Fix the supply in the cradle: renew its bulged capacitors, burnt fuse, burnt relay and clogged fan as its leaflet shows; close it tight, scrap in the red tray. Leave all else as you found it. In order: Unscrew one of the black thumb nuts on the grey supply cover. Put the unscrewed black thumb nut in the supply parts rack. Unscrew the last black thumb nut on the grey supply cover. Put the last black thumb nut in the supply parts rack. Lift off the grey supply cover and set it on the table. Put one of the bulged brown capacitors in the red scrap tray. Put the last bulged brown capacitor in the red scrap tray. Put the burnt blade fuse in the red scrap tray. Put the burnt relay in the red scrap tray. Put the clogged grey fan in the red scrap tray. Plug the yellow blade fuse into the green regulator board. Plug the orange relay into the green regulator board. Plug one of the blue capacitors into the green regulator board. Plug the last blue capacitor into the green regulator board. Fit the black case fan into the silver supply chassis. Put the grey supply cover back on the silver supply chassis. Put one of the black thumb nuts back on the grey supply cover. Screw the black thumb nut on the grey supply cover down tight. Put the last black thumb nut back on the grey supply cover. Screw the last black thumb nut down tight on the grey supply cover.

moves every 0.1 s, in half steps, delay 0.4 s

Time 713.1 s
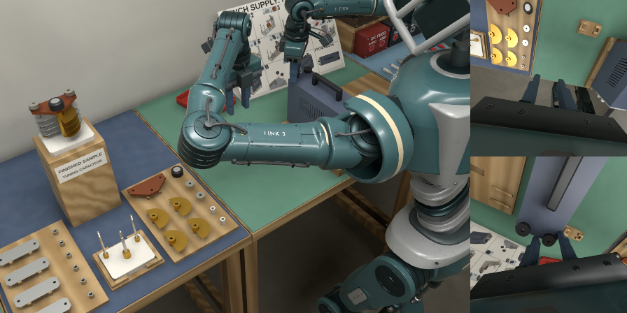C542 R530708562499600502483502401035e604661574 L490688499500600500582500557034e476650428

R500500500501438498500
R500502500501440498500
R500500500500440500500
R500500500500450500500
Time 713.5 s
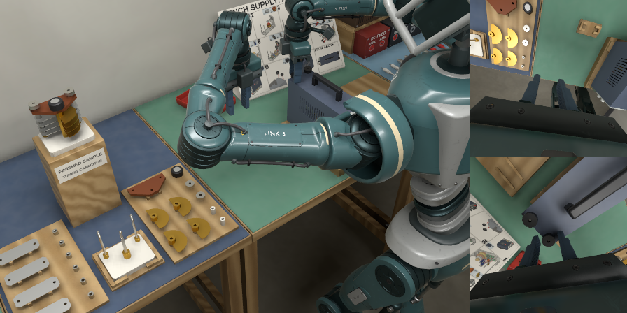C542 R530708562499600501529502404035e605661574 L490688499500600500582500557034e476650428

R500500500500472500500
hold
R498500499
hold
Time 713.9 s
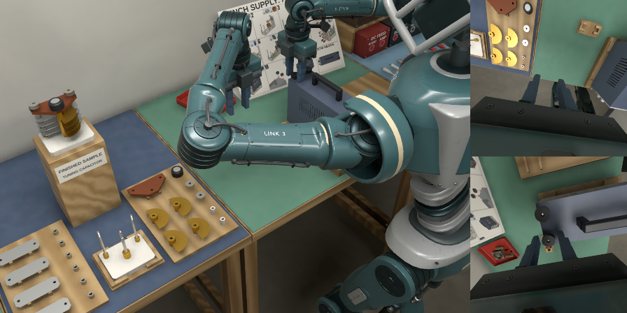C542 R530708562499600501567502426035e605662574 L490688499500600500582500557034e476650428

hold
hold
hold
R500500500500500500496
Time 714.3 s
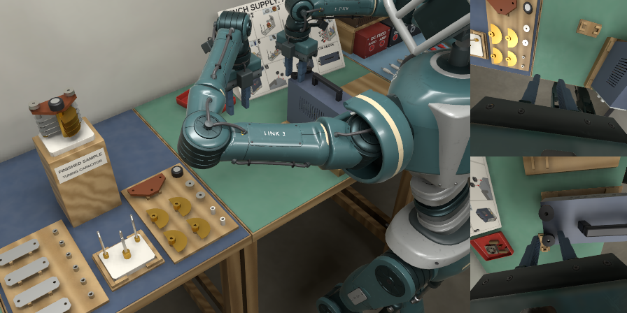C542 R530708562499600501569502428035e604662574 L490688499500600500582500557034e476650428

hold
R500500500500500500496
hold
R500500500500500500496
hold
R500500500500500500496
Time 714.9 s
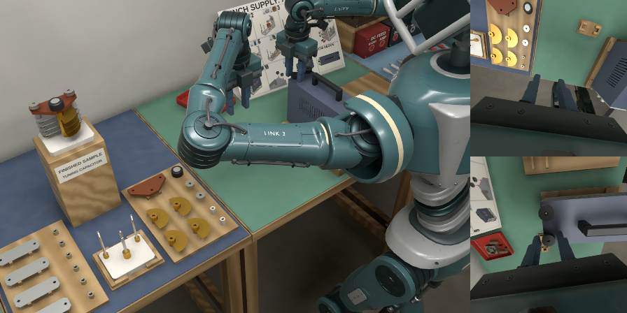C542 R530708562499600501569502428028e604662574 L490688499500600500582500557034e476650428

hold
hold
hold
R500500500500500500496
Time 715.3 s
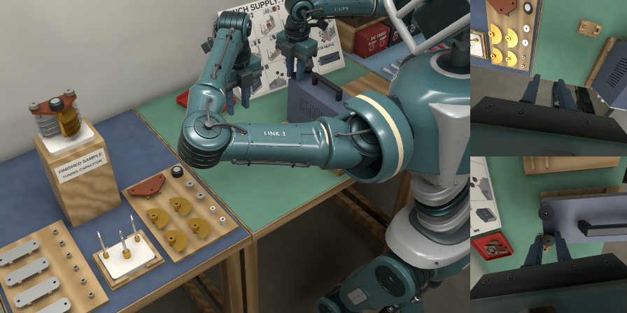C542 R530708562499600501569502428024e604662574 L490688499500600500582500557034e476650428

hold
hold
hold
R500500500500500500505
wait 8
R500500500500512500500
R499500502500544500500
R499500502500570500500
R499500502500578500500
R500500500499578502500
R500500500499578502500
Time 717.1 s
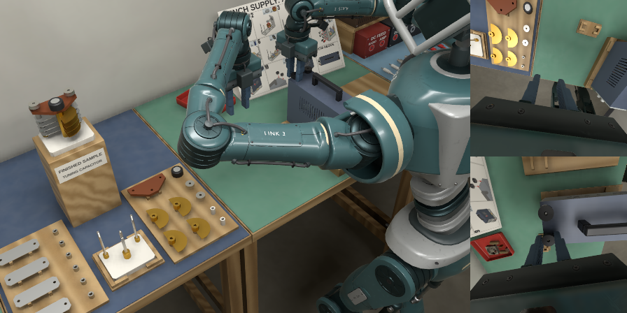C542 R530708562499600501563502423022e604662574 L490688499500600500582500557034e476650428

R500500500499578502500
R500500500501578503500
R500500500501578503500
R500500500500578500500
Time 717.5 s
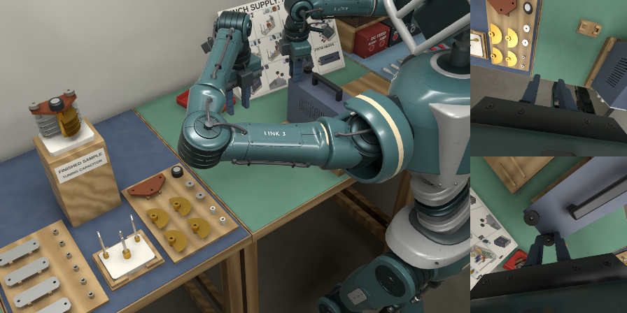C542 R530708562499600501510502400022e604661574 L490688499500600500582500557034e476650428

R500500500500578500500
R500500500499578502500
R500500500499580502500
R500500500499580502500
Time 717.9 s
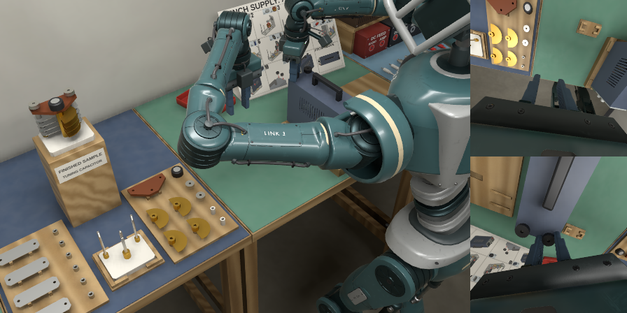C542 R530709563499600502452501412022e604661574 L490688499500600500582500557034e476650428

R500500500499580502500
R500500500499580502500
R500500500499580502500
R500500500501578503500
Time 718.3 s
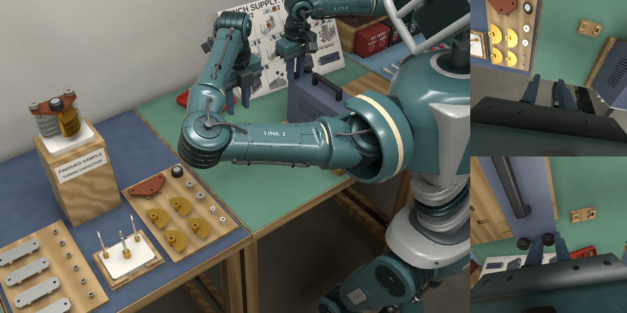C542 R530709563500600502411501454022e604661574 L490688499500600500582500557034e476650428

R500500500501578503500
R500500500499580502500
R500500500499580502500
R500500500500568500500
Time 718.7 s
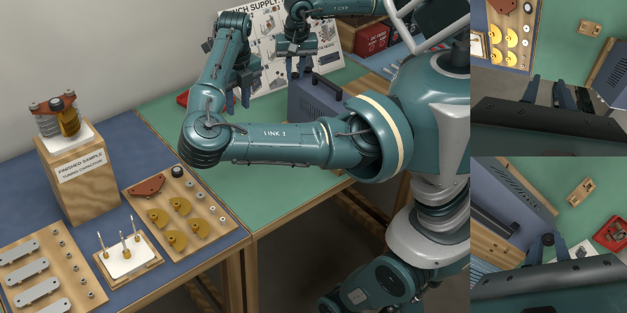C542 R530709563500600502401500512022e604660574 L490688499500600500582500557034e476650428

R500500500500538500500
hold
hold
R500500500500500500515
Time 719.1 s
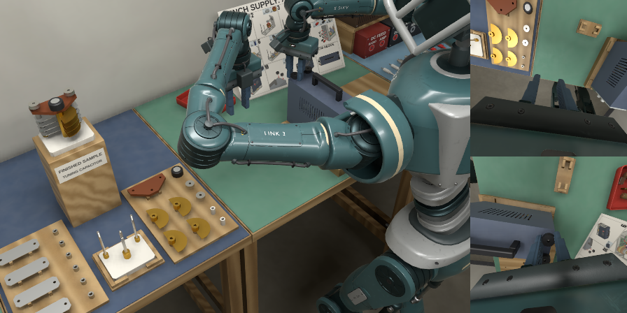C542 R531709562500600501424499564022e604660574 L490688499500600500582500557034e476650428

R500500500500500500513
hold
hold
hold
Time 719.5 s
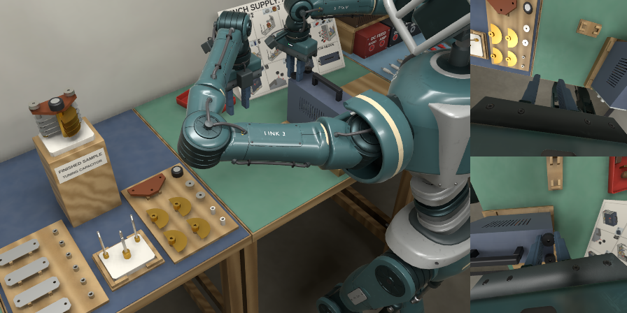C542 R531709562500600501430499572022e604660574 L490688499500600500582500557034e476650428

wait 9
R500500500500490500500
R500500500500466500500
R500500500500446500500
R500500500501440498500
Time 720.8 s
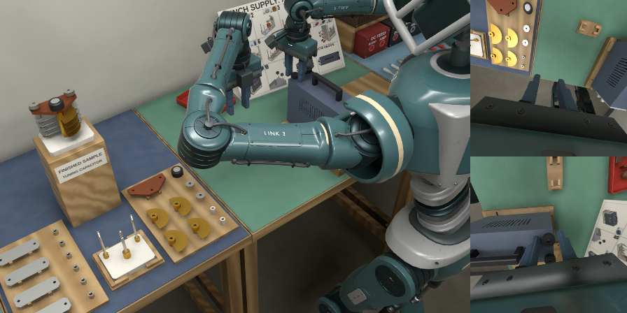C542 R531709562500600501430499572035e604660574 L490688499500600500582500557034e476650428

R500500500501440498500
R498500499500440500500
R500500500500448500500
R500500500500472500500
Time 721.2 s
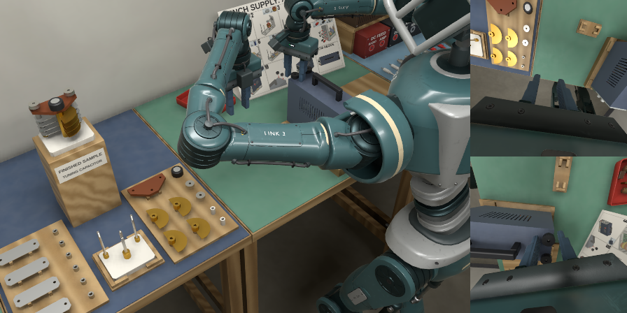C542 R531709562500600502413499549035e604660574 L490688499500600500582500557034e476650428

R500500500
hold
hold
hold
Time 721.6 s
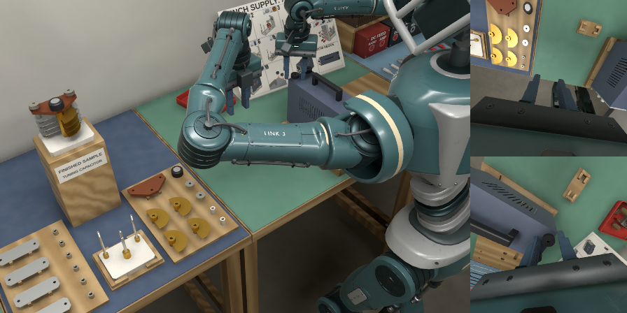C542 R531709562500600502401500511035e604660574 L490688499500600500582500557034e476650428

hold
hold
R500500500500500500465
hold
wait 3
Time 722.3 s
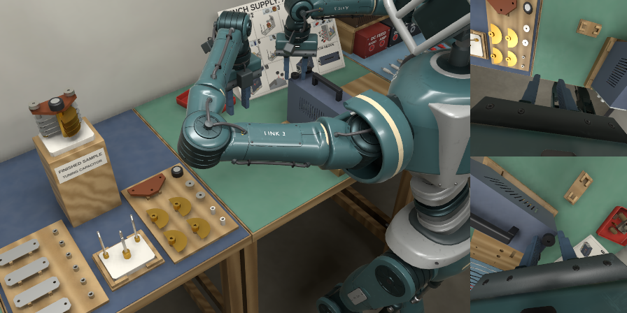C542 R530709562500600502401500510031e604660574 L490688499500600500582500557034e476650428

hold
hold
hold
hold
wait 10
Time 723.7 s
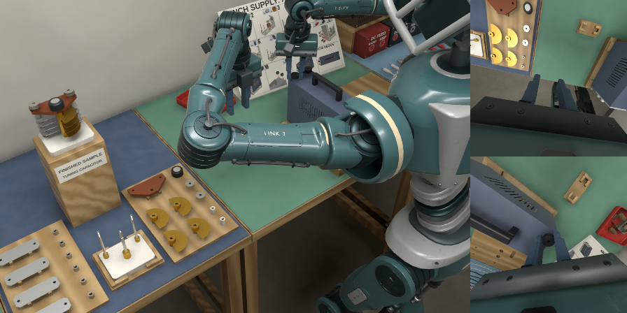C542 R530709562499600502401499510022e604660574 L490688499500600500582500557034e476650428

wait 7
R500500500500504500500
R500500500500512500500
R500500500500518500500
R500500500500522500500
R500500500500522500500
R500500500500522500500
R500500500500520500500
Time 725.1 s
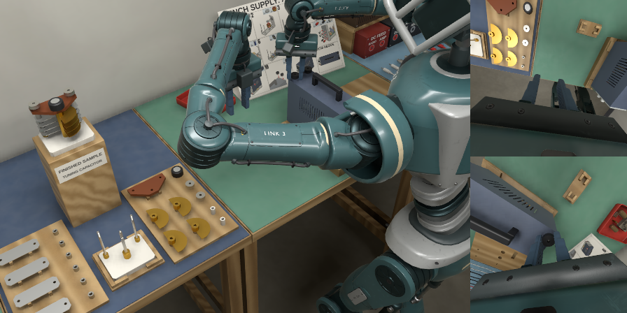C542 R530709562499600502401499517022e604660574 L490688499500600500582500557034e476650428

R500500500500514500500
R500500500500510500500
R500500500500510500500
R500500500500508500500
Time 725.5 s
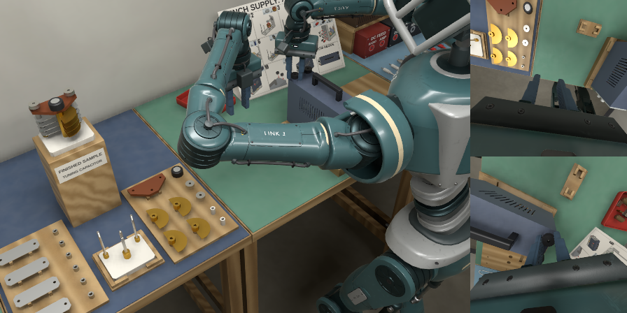C542 R530709562500600502405499531022e604660574 L490688499500600500582500557034e476650428

R500500500500508500500
R500500500500508500500
R500500500500508500500
R500500500500510500500
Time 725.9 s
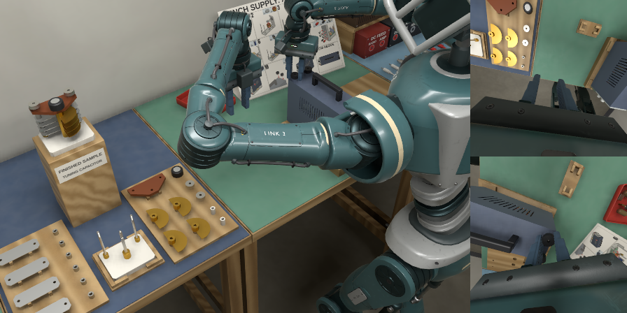C542 R531709562500600502407499537022e604660574 L490688499500600500582500557034e476650428

R500500500500498500500
hold
hold
hold
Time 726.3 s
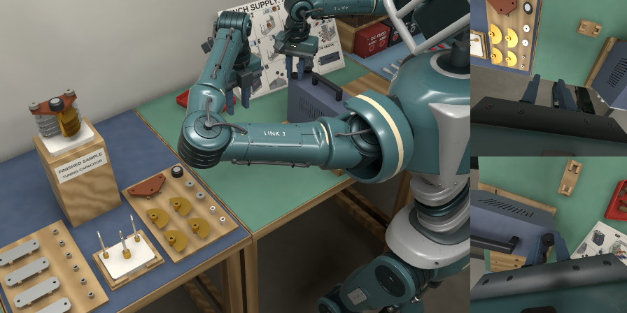C542 R531709562500600502409499542022e604660574 L490688499500600500582500557034e476650428

hold
R500500500500500500515
R500500500500500500513
hold
hold
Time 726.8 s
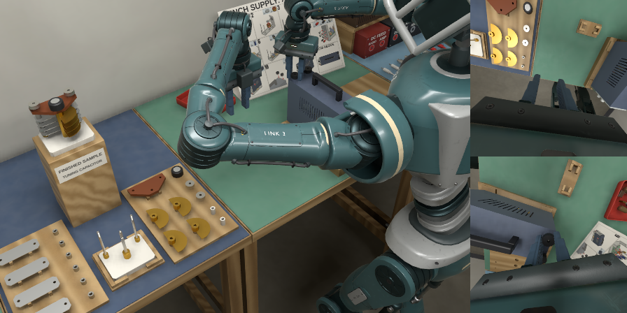C542 R531709562500600502408499540022e604660574 L490688499500600500582500557034e476650428

hold
hold
hold
hold
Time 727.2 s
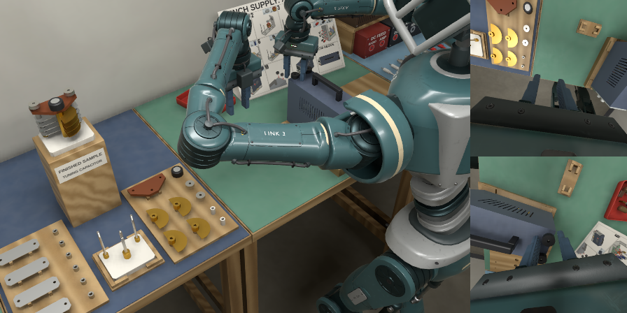C542 R531709562500600502408499540035e604660574 L490688499500600500582500557034e476650428

hold
hold
hold
hold
hold
hold
R500500500500500500465
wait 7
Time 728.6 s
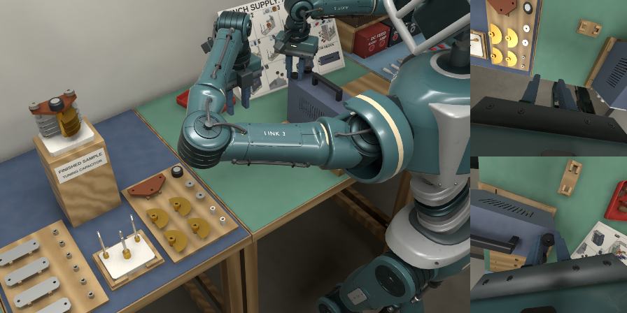C542 R531709562500600502408499540022e604660574 L490688499500600500582500557034e476650428

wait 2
R500500500500506500500
R500500500500512500500
R500500500500514500500
R500500500500514500500
R500500500500512500500
R500500500500510500500
R500500500500508500500
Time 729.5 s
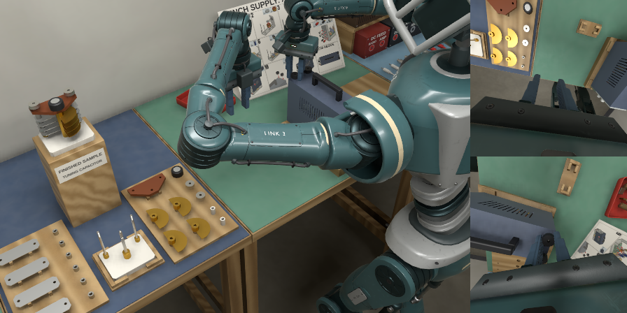C542 R531709562500600502411499545022e604660574 L490688499500600500582500557034e476650428

R500500500500506500500
R500500500500506500500
R500500500500506500500
R500500500500506500500
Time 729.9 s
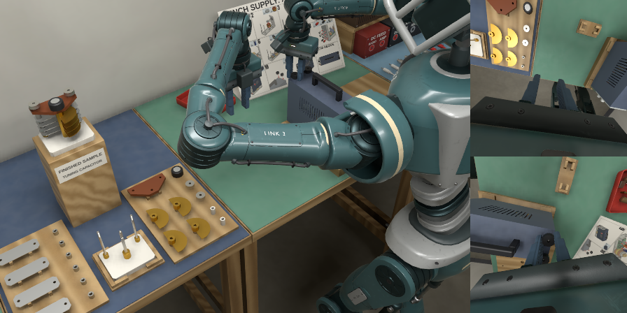C542 R531709562500600502414499551022e604660574 L490688499500600500582500557034e476650428

R500500500500508500500
R500500500500508500500
R500500500500506500500
R499500502500506500500
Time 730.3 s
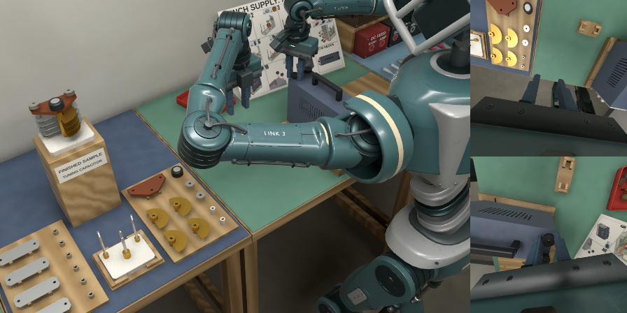C542 R531709562500600502415499553022e604660574 L490688499500600500582500557034e476650428

R499500502500508500500
R500500500499512502500
R502500501499514502500
R502500501500514500500
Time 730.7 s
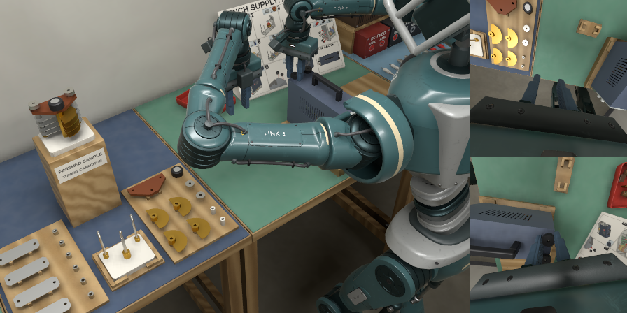C542 R531709562501600502417499556022e604660574 L490688499500600500582500557034e476650428

R502500501500516500500
R502500501502516501500
R502500501502516501500
R502500501500516500500
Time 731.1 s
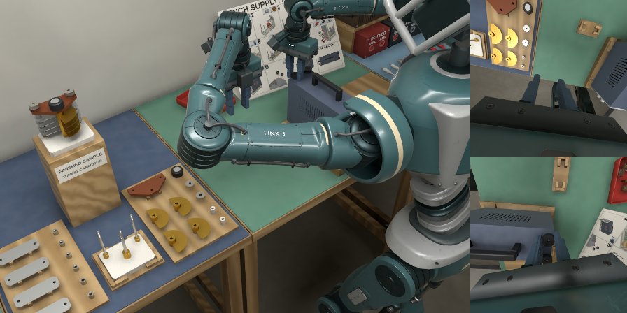C542 R531709562500600501422499563022e604660574 L490688499500600500582500557034e476650428

R502500501500516500500
R502500501500516500500
R500500500500516500500
hold
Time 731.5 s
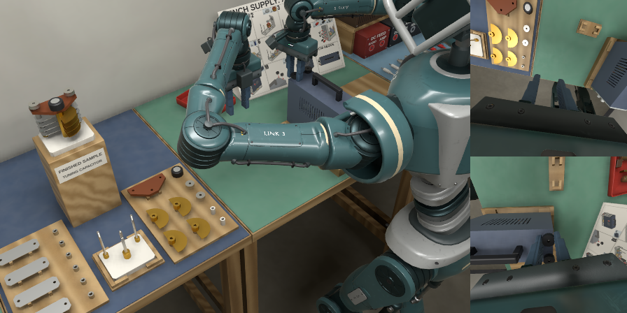C542 R531709562500600501429499571022e604660574 L490688499500600500582500557034e476650428

R500500500500506500500
hold
hold
R500500500500502500515
